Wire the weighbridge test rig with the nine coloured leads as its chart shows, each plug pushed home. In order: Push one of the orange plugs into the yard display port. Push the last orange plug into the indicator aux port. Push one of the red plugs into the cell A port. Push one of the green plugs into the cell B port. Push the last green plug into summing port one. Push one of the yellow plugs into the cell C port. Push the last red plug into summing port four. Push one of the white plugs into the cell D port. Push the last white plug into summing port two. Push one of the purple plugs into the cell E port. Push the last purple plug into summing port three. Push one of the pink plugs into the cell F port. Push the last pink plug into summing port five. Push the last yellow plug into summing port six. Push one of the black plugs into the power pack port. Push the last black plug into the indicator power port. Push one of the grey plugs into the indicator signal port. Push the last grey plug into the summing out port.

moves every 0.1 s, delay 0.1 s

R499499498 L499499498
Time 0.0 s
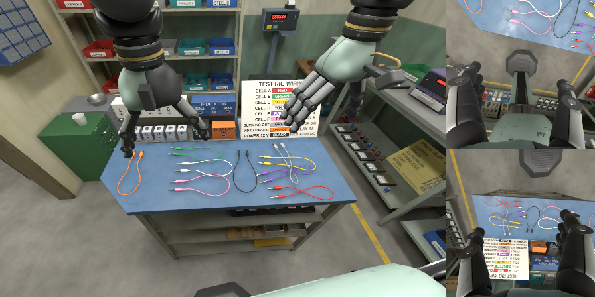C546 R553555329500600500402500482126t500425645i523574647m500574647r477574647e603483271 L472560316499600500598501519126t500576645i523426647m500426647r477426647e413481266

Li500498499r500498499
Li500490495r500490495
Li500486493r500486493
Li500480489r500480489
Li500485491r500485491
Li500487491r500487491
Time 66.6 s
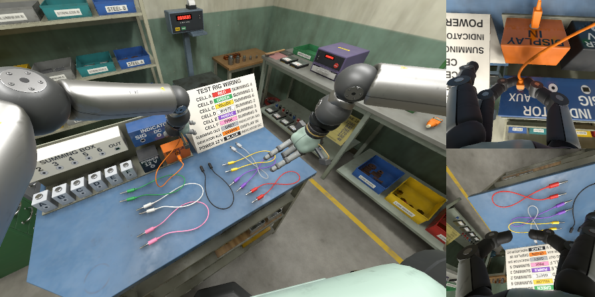C546 R564618354493598520406500465025t500478628i523602629m500520630r477603629e625532296 L448629397473580553411499455007t500513644i523423645m500489645r477412641e426535308

L492498510e500510502
L491498511e499511502
Le501508502
hold
L496498503
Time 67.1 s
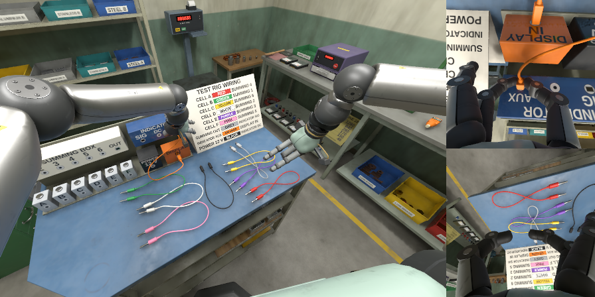C546 R563618355493598520406500465025t500478628i523602629m500520630r477603629e624532297 L447629400473580553410499456007t500513643i523423645m500489645r477412641e425538309

L497498500
L498498500
hold
hold
L497498500t500481491m500530483
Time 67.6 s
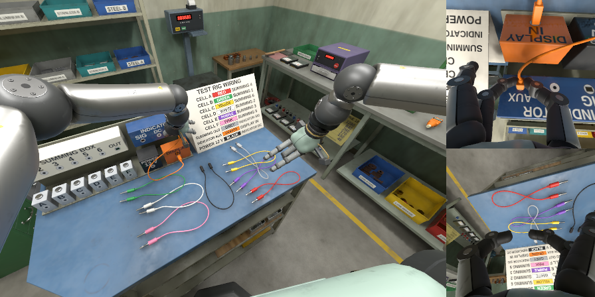C546 R564618354493598520406500465025t500478628i523602629m500520630r477603629e624532296 L447629398473580553410499455007t500513643i523423645m500489645r477412641e425538308

Lt500493498m500511496
Lt500501500m500501500
Lm500499500
Lt500501499
hold
Lt500502500m500499500
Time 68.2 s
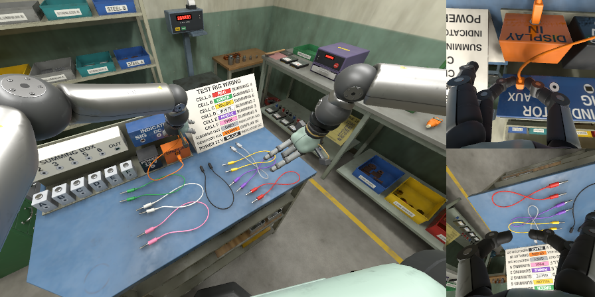C546 R564618354493598520406500465025t500478628i523602629m500520630r477603629e625532296 L447629399472580553411499455012t500515644i523423645m500486646r477412641e425538308

Lt500503500m500499499
Lt500502500
Lt500501500
R498500498500498500500 L500498498t500499500
R494503497498491499500 L501496496
R489506496496482498500 L502492494
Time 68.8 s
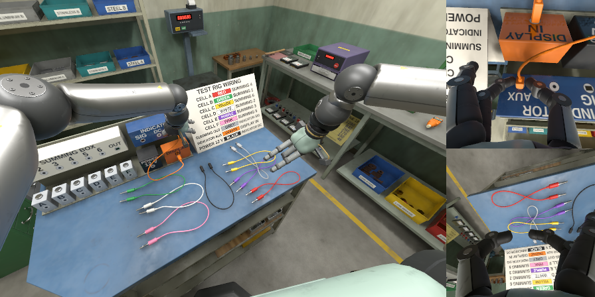C546 R563619354492598519407500462025t500478628i523602629m500520630r477603629e625532296 L447628398472580554411499455015t500517643i523423645m500484645r477412641e425538307

R485509496494474498500 L503485490t500501501i500492496m500499501r500495497
R482512495493469498500 L505479483t500502501i500486492m500498501r500491493
R481513494493466500500e480495520 L504475474499501500500t500503501i500483489m500498501r500492494
R480513494493465501500e477494521 L500475466497502500500i500487491
R480513493493465502500e480504521 L488480460495504499500i500489492r500489491
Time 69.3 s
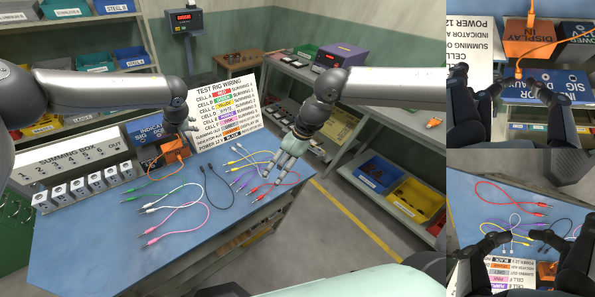C546 R555625351489599502440495420025t500478628i523602629m500520630r477603629e617530304 L449619389473580553410499456018t500518644i523409637m500483646r477408638e421531305

R480514493493465504500e480510521 L475488455493506499500m500499500
R480514494494465506500 L465495454491507499500i500495496r500493494
R479513495494465507500 L461498454491507498500i500496497r500496497e452490471
R480514494494466508500 L459499454491508498500
R481514494495466510500e478514518 L459500453490509498500
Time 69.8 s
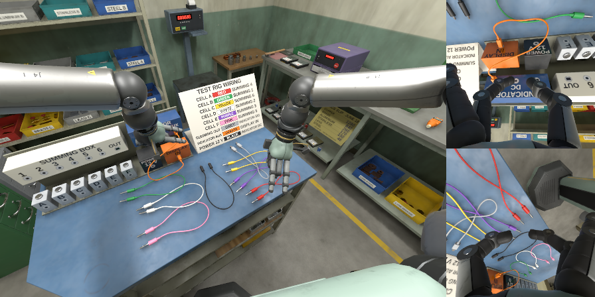C546 R544633348485597480504481402025t500478628i523602629m500520630r477603629e606532314 L434615366481587545405496468020t500519644i523398630m500482646r477399631e398522293

R482516494496469511500 L459500453490509498500
R484519494496473510500 L460499454491508498500
R487524495497480508500 L459500453491508497500
R490528496498489505500 L460500454491509497500e465508452
R494529496500495503500 L461500456492509497500e470509452
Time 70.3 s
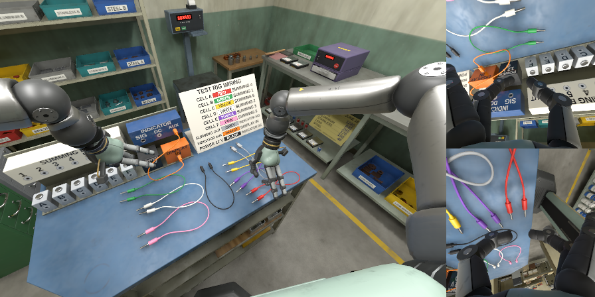C546 R536645346483592465552478418025t500478628i523602629m500520630r477603629e595539323 L413615340491594532401496484020t500519644i523397629m500482646r477398629e373523269

R497526496 L463499458493508497500e474513453
R500514498 L469499463494507498500e481514461
R501504499500500500500 L476499470495506498500e488512471
L486500482496503499500
L495500494
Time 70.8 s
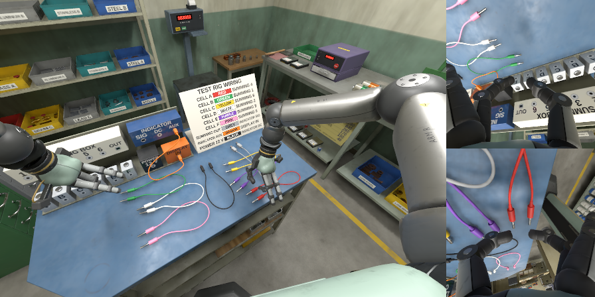C546 R534654345483592464555479419025t500478628i523602629m500520630r477603629e592545326 L396615321500598522400501498020t500519644i523397629m500482646r477398629e360530244

hold
hold
hold
hold
hold
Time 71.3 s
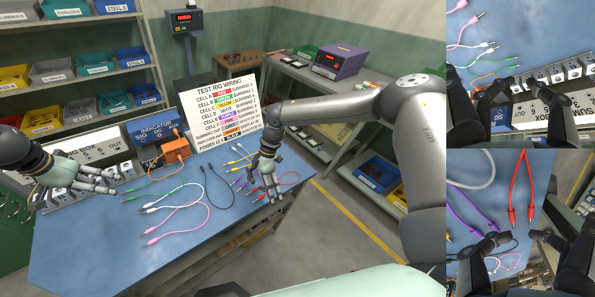C546 R534654345483592464555479419025t500478628i523602629m500520630r477603629e591545325 L396615321500598520400500498020t500519644i523397629m500482646r477398629e360530243

R500499499
R501499499 L501499500
R502500500
hold
L501499499
hold
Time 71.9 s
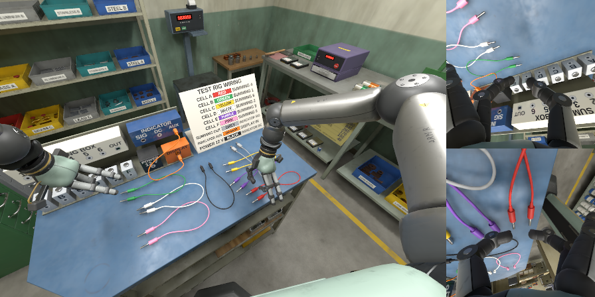C546 R535654345483592464555479419025t500478628i523602629m500520630r477603629e592545325 L396615321500598521400500498020t500519644i523397629m500482646r477398629e360530243

hold
R501510502502502501500
R502521504503503502500
R503524504503503502500
R502520503503502502500
R501516502
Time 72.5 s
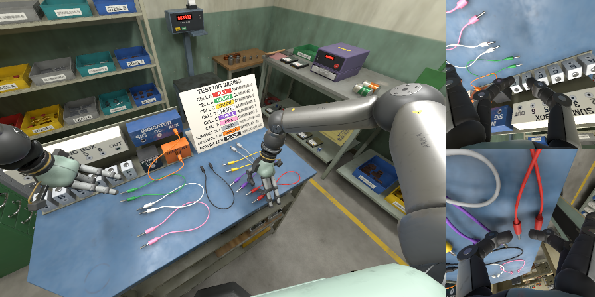C546 R535662347479593468553483417025t500478628i523602629m500520630r477603629e593550325 L396615321500598521400500498020t500519644i523397629m500482646r477398629e360530243

R501511500
R500506499
Rt500499502
hold
Rt500498503
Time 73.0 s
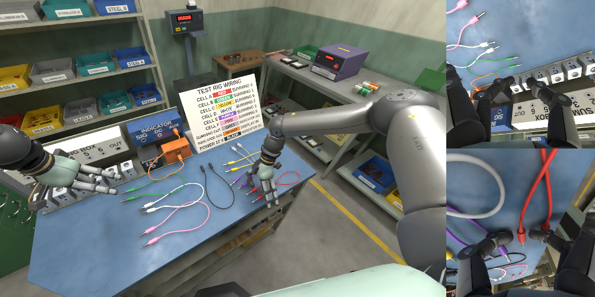C546 R535665349478593470552486416023t500480627i523602629m500520630r477603629e593553326 L396615321500598521400500498020t500519644i523397629m500482646r477398629e360530244

L501499500
R502504497t500497504
Rt500500502m500498500
Rt500503502m500495500
hold
